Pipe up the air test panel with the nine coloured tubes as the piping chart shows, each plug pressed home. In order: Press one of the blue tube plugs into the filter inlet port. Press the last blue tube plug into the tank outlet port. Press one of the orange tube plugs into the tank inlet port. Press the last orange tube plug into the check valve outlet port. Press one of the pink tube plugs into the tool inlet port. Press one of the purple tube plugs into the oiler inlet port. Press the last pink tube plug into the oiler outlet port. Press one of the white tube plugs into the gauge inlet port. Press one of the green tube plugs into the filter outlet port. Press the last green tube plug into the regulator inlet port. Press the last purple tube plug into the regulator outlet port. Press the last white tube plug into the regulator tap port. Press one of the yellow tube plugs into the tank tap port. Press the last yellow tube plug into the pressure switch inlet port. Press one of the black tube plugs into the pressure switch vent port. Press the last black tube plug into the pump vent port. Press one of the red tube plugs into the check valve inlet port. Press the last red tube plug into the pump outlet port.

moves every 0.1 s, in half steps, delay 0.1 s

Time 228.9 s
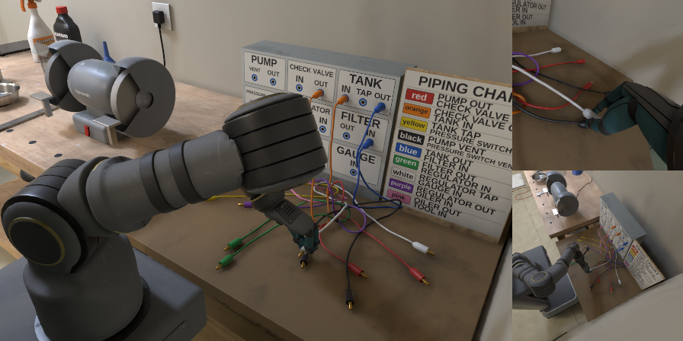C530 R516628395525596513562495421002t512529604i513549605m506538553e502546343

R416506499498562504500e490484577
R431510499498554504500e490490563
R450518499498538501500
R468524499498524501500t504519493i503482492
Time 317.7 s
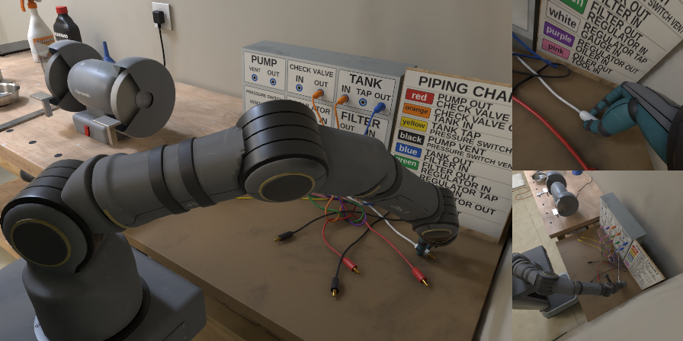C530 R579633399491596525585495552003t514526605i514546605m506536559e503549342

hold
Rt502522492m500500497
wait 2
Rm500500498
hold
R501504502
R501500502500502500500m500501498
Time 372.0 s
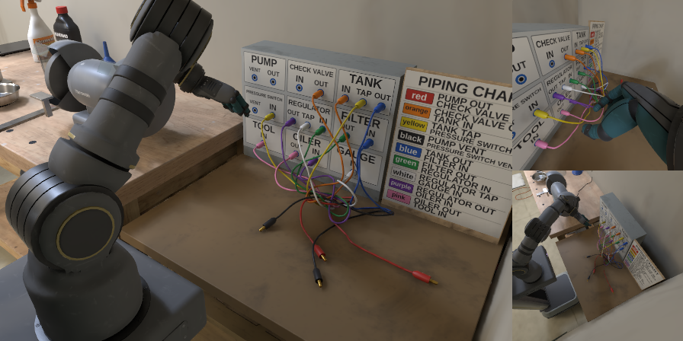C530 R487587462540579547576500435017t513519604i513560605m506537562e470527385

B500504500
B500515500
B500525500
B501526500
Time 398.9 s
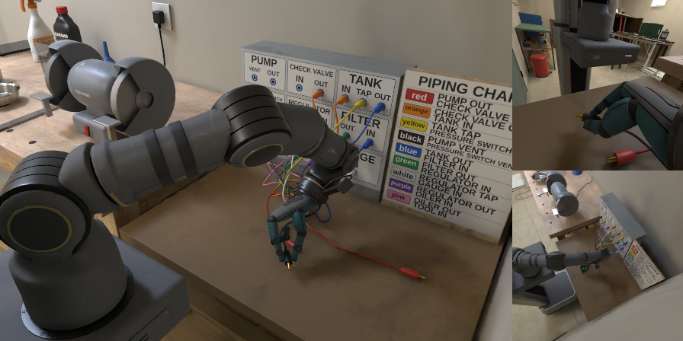C530 R507626390493581441400495506004t514526604i514547606m505537553e495551365

R433478540503584501500t502518494i503481492
R433484547499584503500t502520493i502479490
R432486553498584504500t503521493i502478490
R433486559498582504500t503521492i504479490
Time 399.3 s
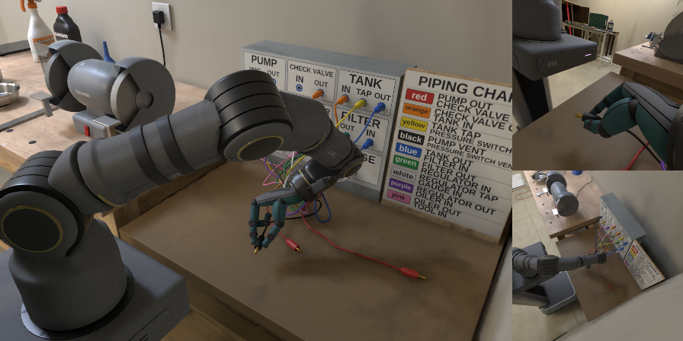C530 R495623397467582453414495551004t514526604i514546606m505537553e494544356

R436482564496580505500
R440478573497578507500
R443472579495574508500
R445470585496572509500
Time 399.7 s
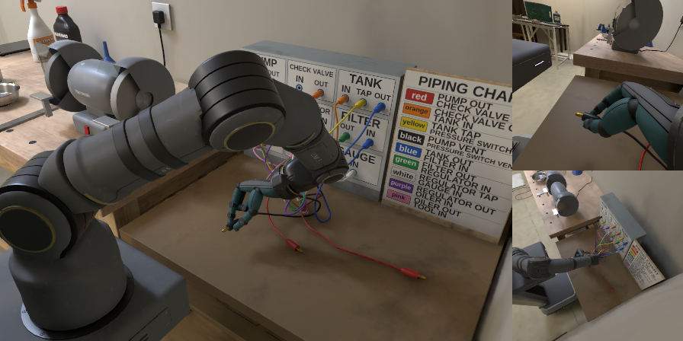C530 R483620409447580471446495584003t515526604i513547606m505537553e490537350

R447468588496570509500
R450466589499568510500
R453464587499566510500
R461460584500562512500
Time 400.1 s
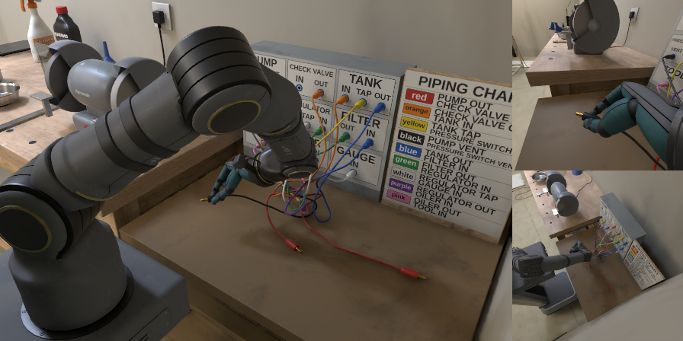C530 R474614424436576493483495598003t515526604i513547606m505537553e486530348

R469458579501558513500
R479454575502552515500
R484452572502550515500
R488448571504546514500
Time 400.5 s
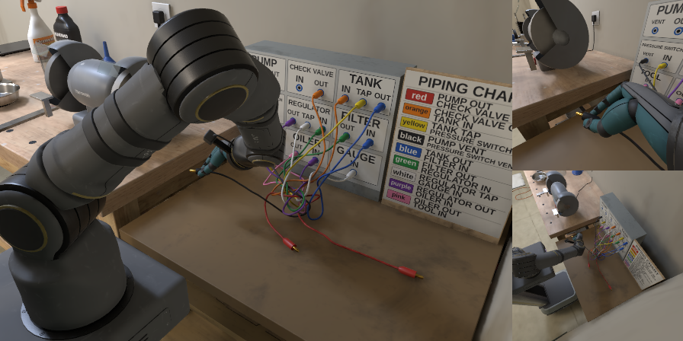C530 R468607438431571515516495599003t515526604i513547606m505537553e483528346

R488448571506546513500
R490450566506542513500
R490456559506538513500
R493466545505530508500
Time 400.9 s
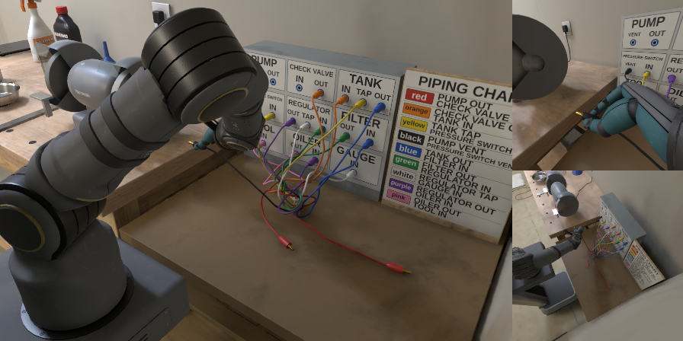C530 R466598451432565534542495591003t516526604i513547606m505537553e484529345

R496476531504522507500
R499486517t501517494i503482492
Rt500511497i502488496
Rt500509497i501490496
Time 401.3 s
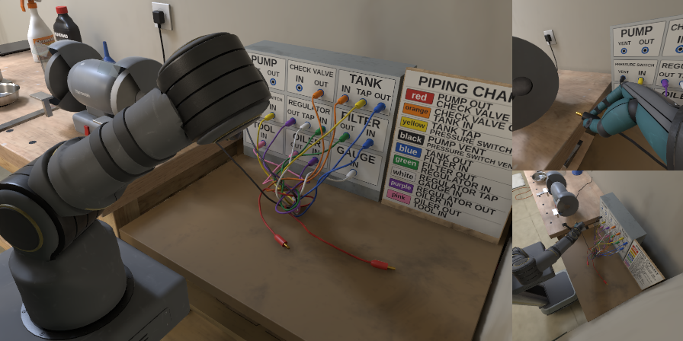C530 R466594456435562544552495585003t516526604i515547606m505537553e487533343

Ri500489496
hold
hold
hold
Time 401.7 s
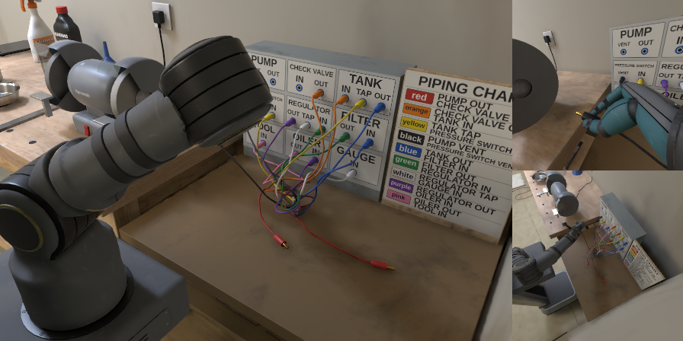C530 R466594456435562544552495585004t515526604i513547606m505537553e487533343

hold
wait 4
R504496507497508499500
R509490514493518500500
R518482524485534502500
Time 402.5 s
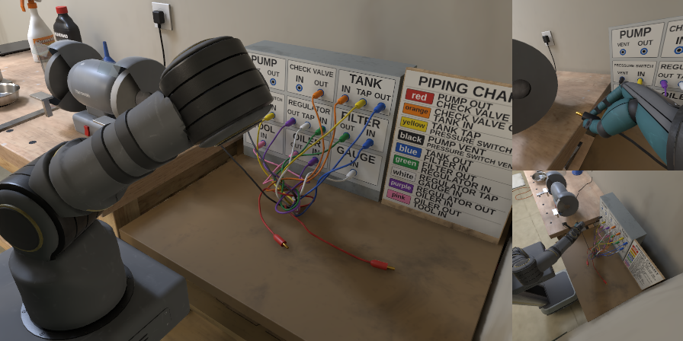C530 R466594457436562546556496583004t515526604i513547606m505537553e487533343

R526474533477548505500e473460529
R531468542472562508500t501511497i502488496
R533466545471570511500t501513496i503486495
R533466545473576513500t501515496i503484494
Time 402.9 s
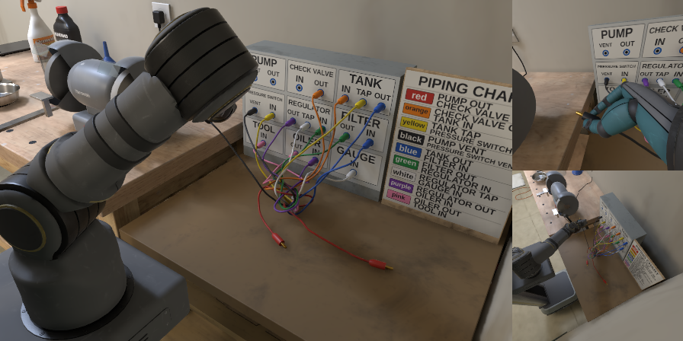C530 R471589464450567554579510561004t515526604i514547606m505537553e482526349

R532466544476578515500t501517495i503482493
R528468541480580517500t501519494i502480491
R526470538483580518500t502520492i503478489
R524472534486582519500i504478490
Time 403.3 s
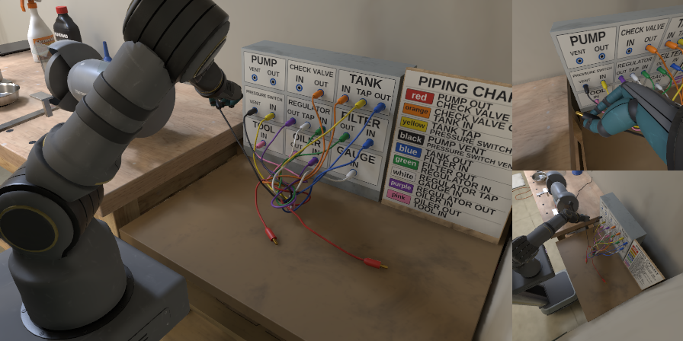C530 R477584471470571564595524518003t515527604i513547606m505537553e475521361

R523474533488582519500
R521476534491582520500e482518584
R521478534495580518500e485528588
R524480534496572517500
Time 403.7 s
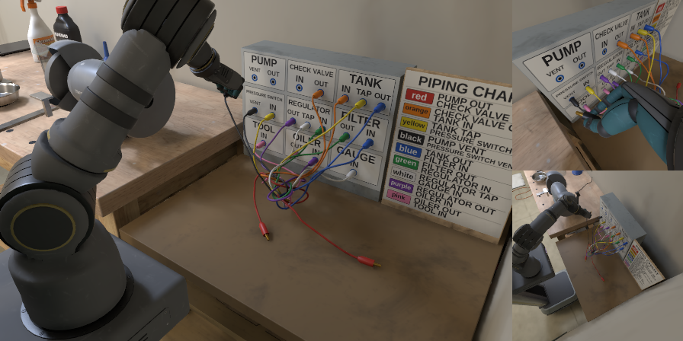C530 R482580477493572569589535472003t516527604i514547606m505537553e472523375

R526484538499562513500
R529488538499544510500
R529494538502528506500
R525496532499514503500
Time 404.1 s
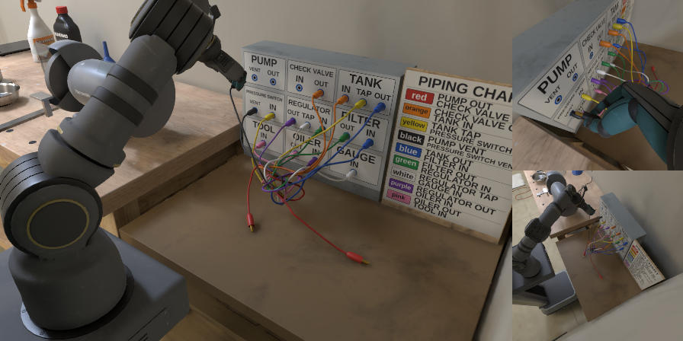C530 R486578484509573568575540447003t516527604i514547606m505537553e470529387

R519498523t501516495i503480492
R510498512500502500500t501510497i502486495
R506500506t501508498i501488496
hold
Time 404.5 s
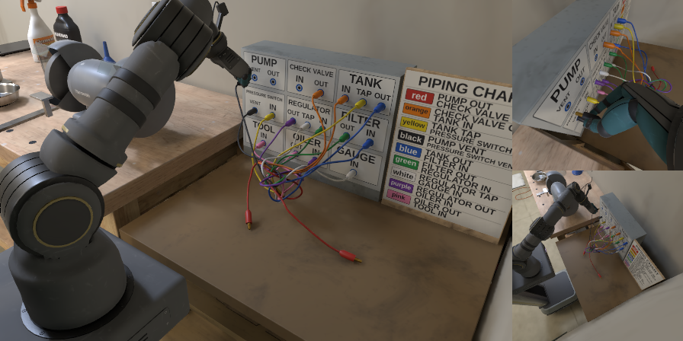C530 R489578487510573567573541445004t515526604i513547606m505537553e469531390

hold
hold
hold
hold
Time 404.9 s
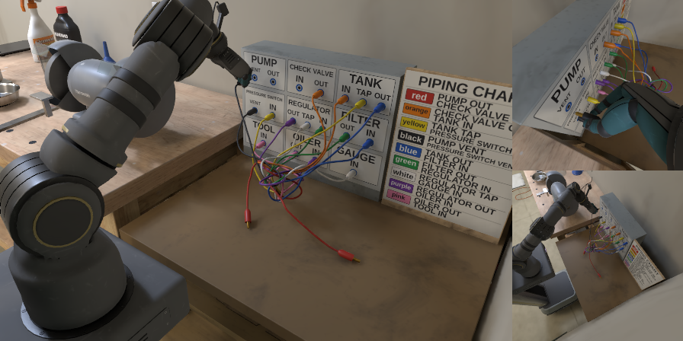C530 R489578487510573568573541445004t515526604i513547606m505537553e469531390

hold
hold
hold
hold
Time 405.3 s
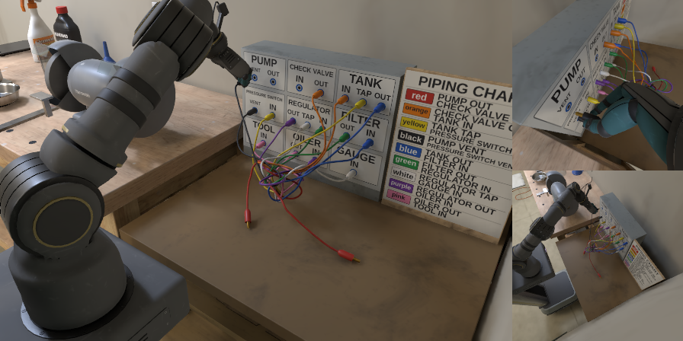C530 R489578487510573568573541445004t515526604i513547606m505537553e469531390

hold
hold
hold
hold
hold
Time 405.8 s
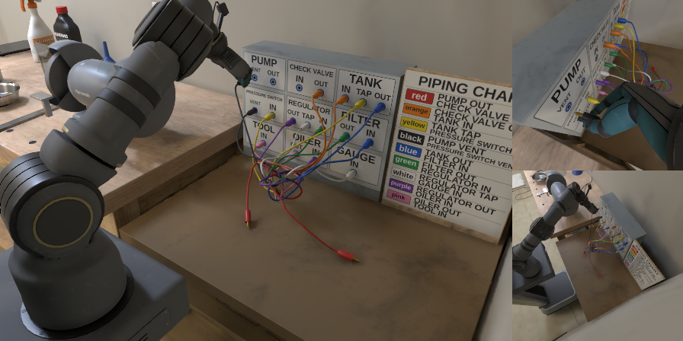C530 R489578487510573568573541445004t515526604i513547606m505537553e469531390

hold
hold
hold
hold
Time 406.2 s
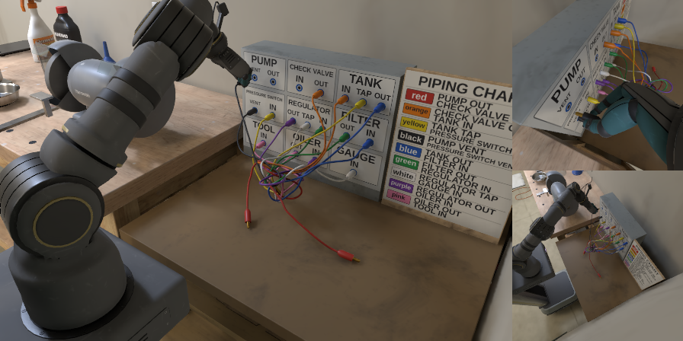C530 R489578487510573568573541445004t515526604i513547606m505537553e469531390

hold
hold
hold
hold
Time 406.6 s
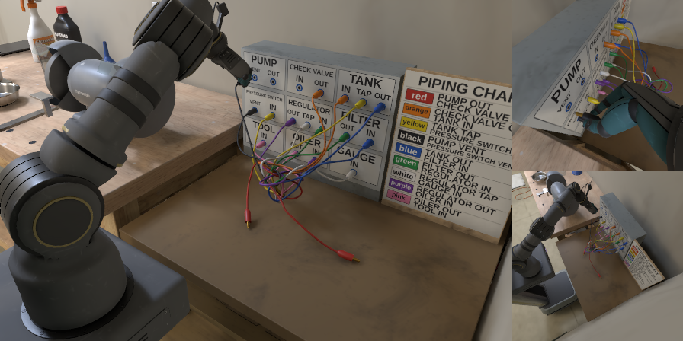C530 R489578487510573568573541445004t515526604i513547606m505537553e469531390

R508498505502508499500
R514498510502516499500
R516500514
R514500515
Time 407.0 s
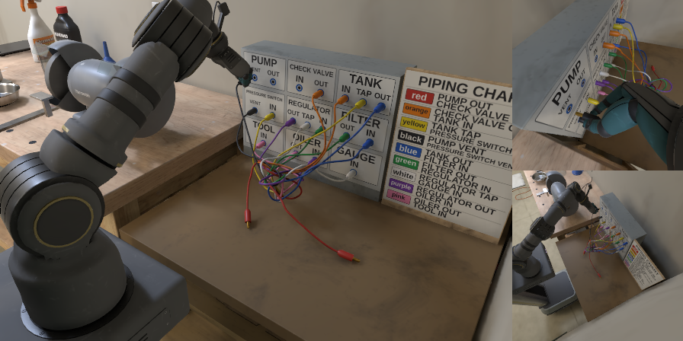C530 R490577488514572567570541442004t515526604i513547606m505537553e468533393

R511500510
R510498508
R506502506
R505502504
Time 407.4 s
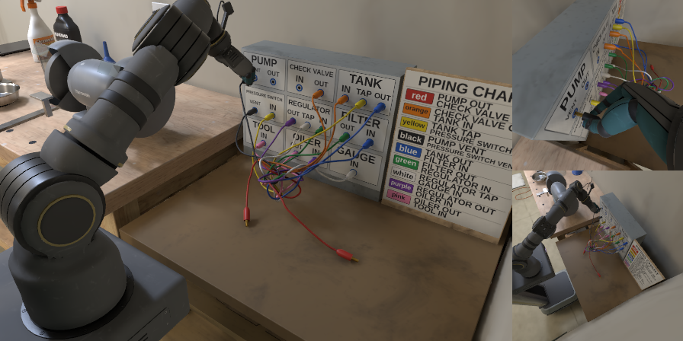C530 R492578490515573567569541440004t515526604i513547606m505537553e467535394

R505502504
R506498506
hold
Rt503511497
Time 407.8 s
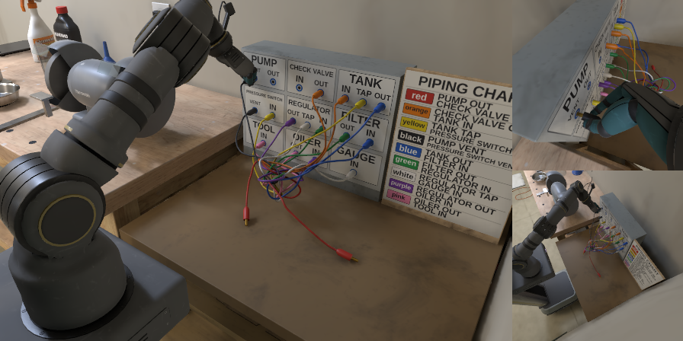C530 R493578490515573567569541440004t515526604i513547606m505537553e467536395

Rt503513496i502485494
Rt503514495i503483493
Rt504516494i504481492
Rt503518494i504480491
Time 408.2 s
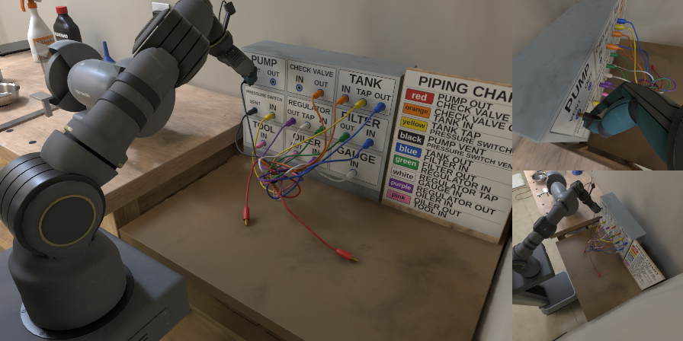C530 R493578491515573567569541440003t515527604i513547606m505537553e467536395

Rt503519493i504478490
hold
hold
Ri504478490
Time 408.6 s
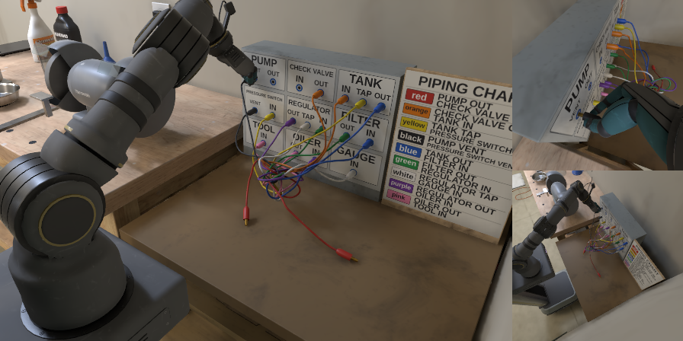C530 R493578491515573567569541440003t515527604i514547606m505537553e467536395

hold
hold
R503498501
hold
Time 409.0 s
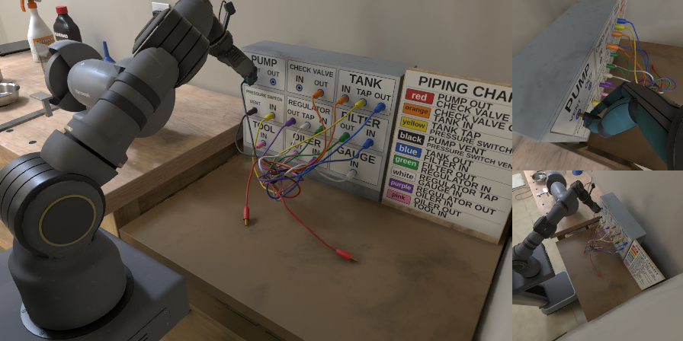C530 R493578491515573567569541440003t515527604i513547606m505537553e467536395

hold
hold
hold
hold
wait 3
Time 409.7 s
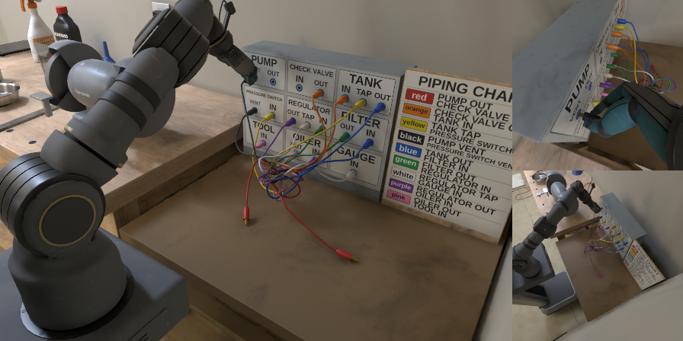C530 R493578491515573567569541440003t515527604i513547606m505537553e467536395

R505500504500504500500
R507500507500506500500
R509500514500510500500
R510500515500512500500
R510498515500514500500
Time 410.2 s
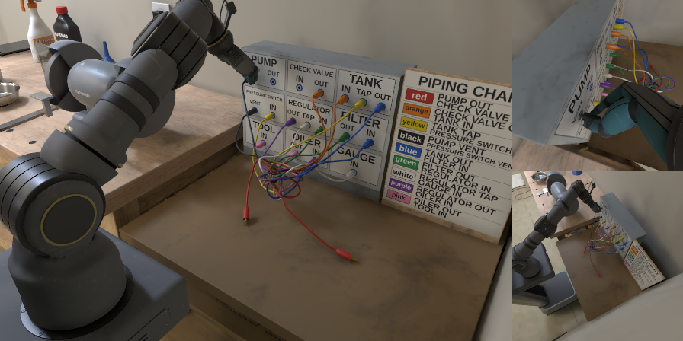C530 R493578492518573566566541437003t514527604i513547606m505537553e465538398

R510498515502514499500
R511500517502510499500t506519493
R511500514502506499500
R511502514
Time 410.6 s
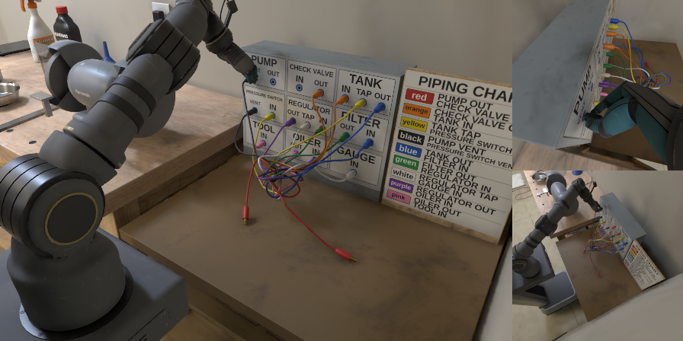C530 R494578493522573565562541433002t513529604i513549607m505537553e462541402

R508500509500502500500
R507500507t508517494
hold
hold
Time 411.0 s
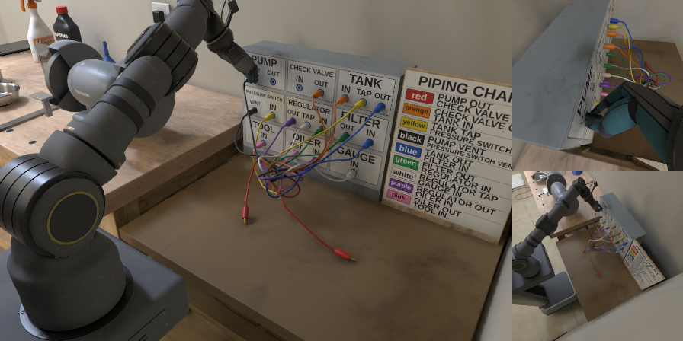C530 R494577494523573565562541433002t513529603i513549607m505537553e462542403

hold
hold
Rt504508498i502487496
Rt500500499i500499500
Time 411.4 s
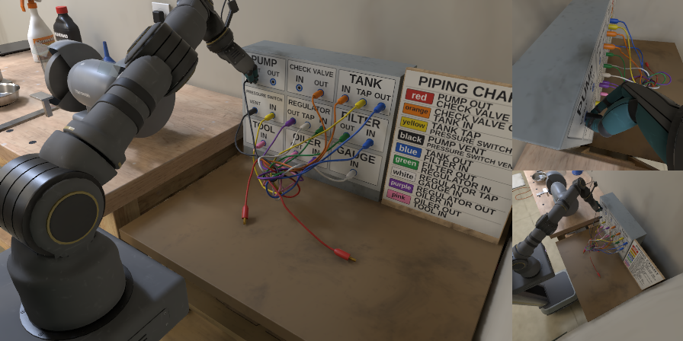C530 R494577494523573565562541433002t513529604i513550607m505537553e462542403

Rt500499500i500501500
Rt500498500i500501500
Rt502497500i500501499
Rt502496500i500502499
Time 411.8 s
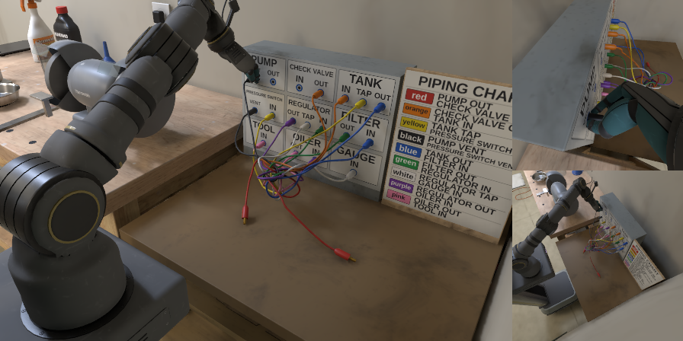C530 R495577494523573565562541433004t511528603i513552607m505537553e462542403

Rt503489501i500510498m500500503
Rt503484502i500511498m500499503
Rt504483502i500507499m500499507
Rt505483502i500501500m500499506
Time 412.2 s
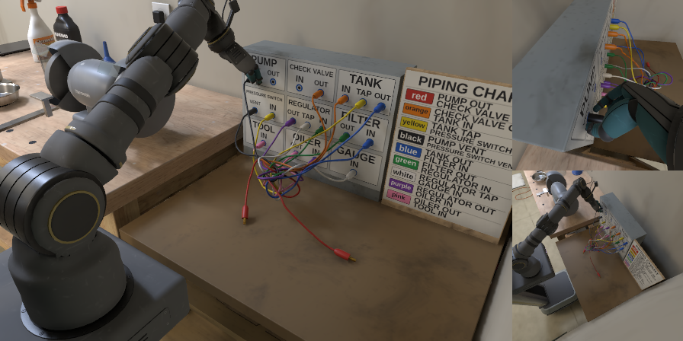C530 R495577494523573565562541433016t509520603i513561605m505537556e462542403

R501498502t507486501m500500505
R498490497t508488501m500500503
R494476490500500500500t509491501
R488462477t509494501
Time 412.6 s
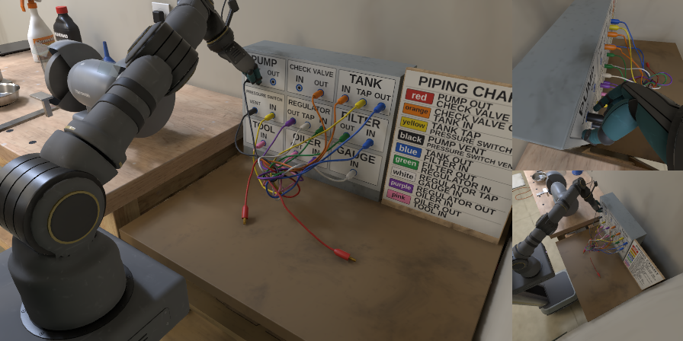C530 R494576494523573565562541433026t511510604i513560605m505536562e462541402

R489456457496494500500t508497500
R496462434491488501500t503503500
R512480407485478502500t497509500
R529504385478470502500t495511500
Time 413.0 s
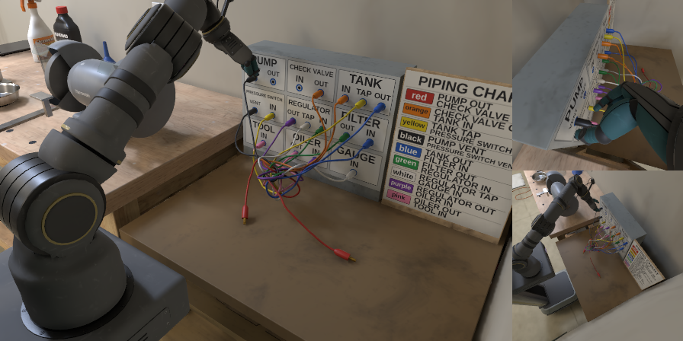C530 R493570484519575563566538435026t517510605i513560605m505536562e466531392

R545528372473462503500t496509500
R557548369469456500500
R562558371468454501500t499503500e533470387
R566564373467452500500e527480393
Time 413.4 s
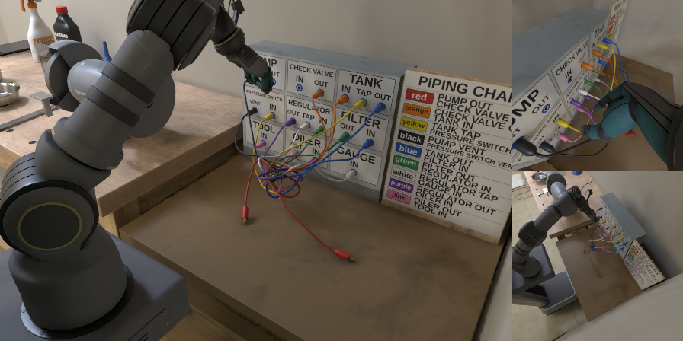C530 R501577463505584553580528448018t513518605i513560605m505536562e473522372

R566564376467450497500e521488399
R566566376468446494500
R566566376469444491500
R567568377470442490500
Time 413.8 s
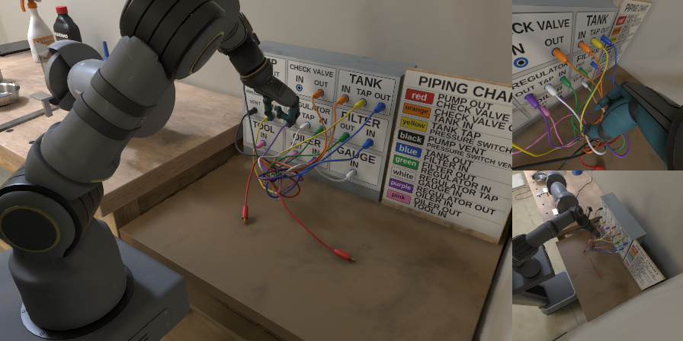C530 R512588441494593536594518470017t513519605i513560605m505536562e476520355

R565566378471440488500
R563568379472438485500
R563568379474434481500
R563568379476432480500e497518417
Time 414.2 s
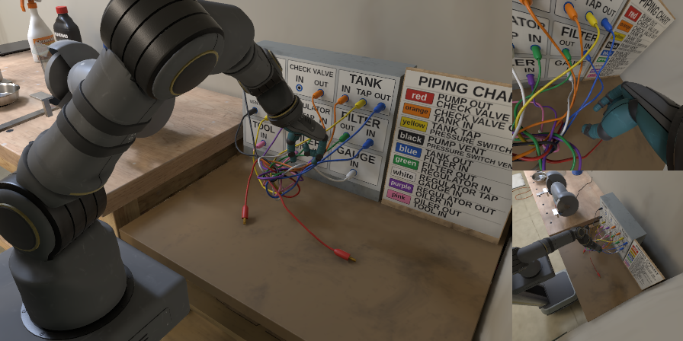C530 R523600420492598518600507504017t513519605i513560605m505536562e476521341

R562568385479434478500e499524420
R557566395482438478500e500528429
R548560415485448481500e502528444
R537548439490460485500
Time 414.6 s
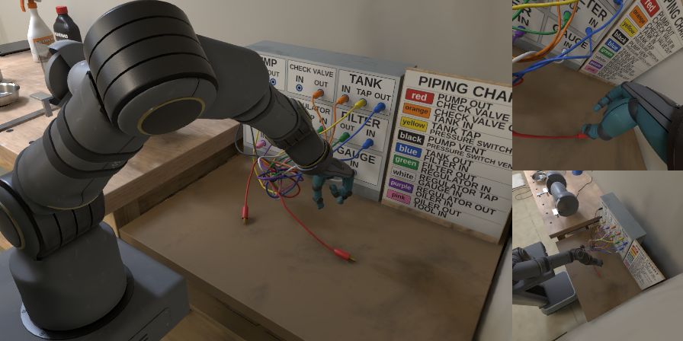C530 R534611401501600505592497540017t513519605i513560605m505536562e476525328

R524532463495476492500
R513516483
R507506496499496498500
hold
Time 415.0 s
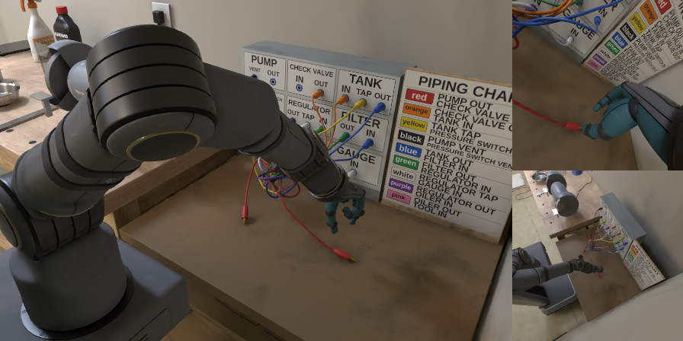C530 R537616396504600503587495550017t513519605i513560605m505536562e476527325

R501500502
hold
R500504500
R500514500500498500500
R503532501
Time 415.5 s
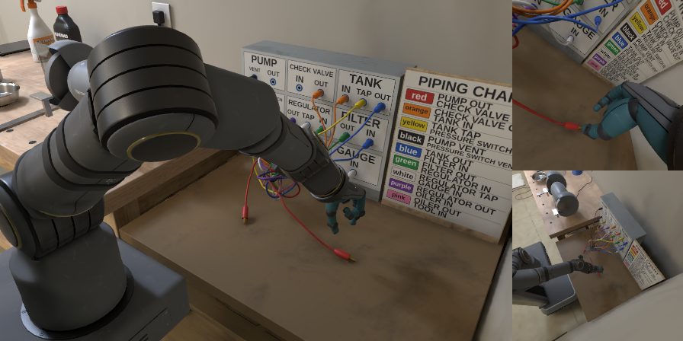C530 R537616396505600503586495550017t513519605i513560605m505536562e477528325

R504550502500494500500
R506564501500494500500e535552485
R504568500500494500500e536560482
R503562498500494500500
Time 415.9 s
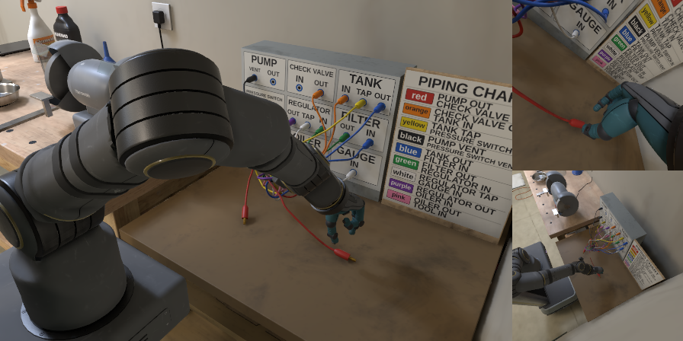C530 R537624396504600503585495553017t513519605i513560605m505536562e482536323

R500550500
R501536502
R501524502
R501514502
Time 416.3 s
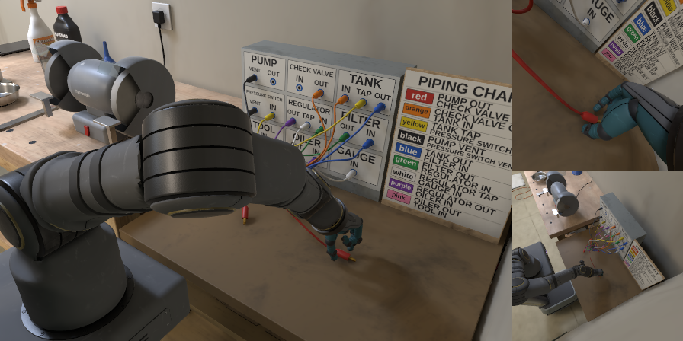C530 R538633396504600503584495555017t513519605i513560605m505536562e486542322

R500506500
hold
hold
Rt500505500i500495500
hold
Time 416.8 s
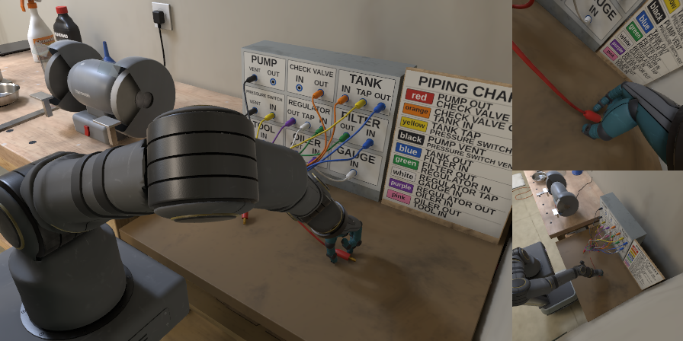C530 R538633396504600503584495555016t513519605i513560605m505536562e486542323

Ri500495500
Rt500506500i500495500
Ri500495500
Rt500507500i500495500
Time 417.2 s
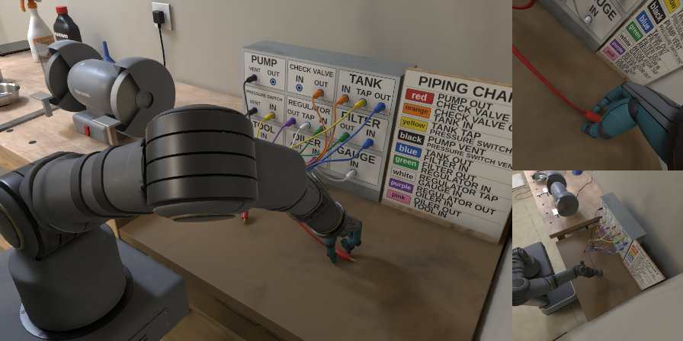C530 R537633396504600503584495555012t513521605i513554605m505536562e486541323

Rt500508499i500495500
Rt500509499i501495500
Rt500509499i501494500
Rt501507498i501496498
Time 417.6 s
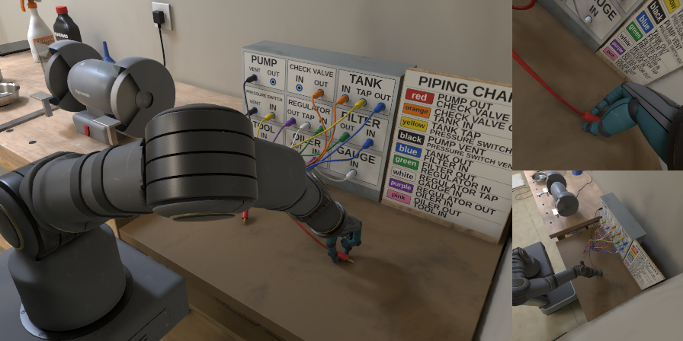C530 R537633396504600503584495555006t512524605i513549606m505536562e486541323

Rt501514496i502489496m500500499
Rt502521492i503483491m500500497
Rt502523491i503481491
Ri503481491m500500497
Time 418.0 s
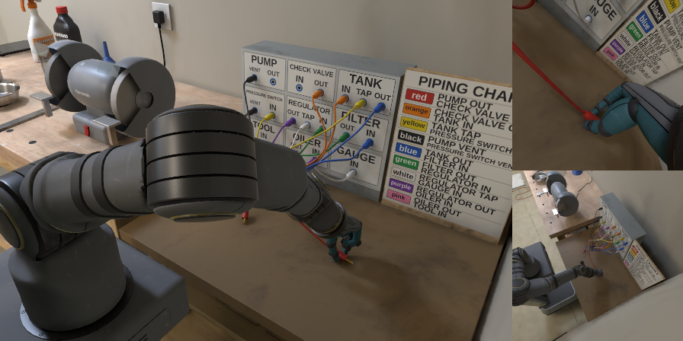C530 R537633396504600503584495555003t513526605i515547605m505536560e486542323

Rt503521492m500500497
hold
Rm500500497
hold
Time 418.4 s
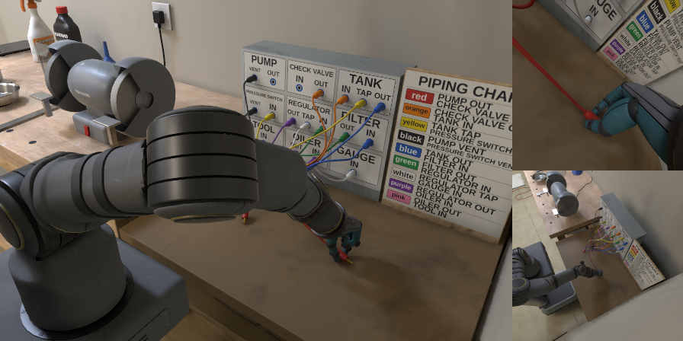C530 R538633396504600503584495555002t513527604i513547605m506536557e486542322

R501502502
R501498502m500500498
R496490500500508500500
R488482500502518499500
R476476499500532500500e492494491
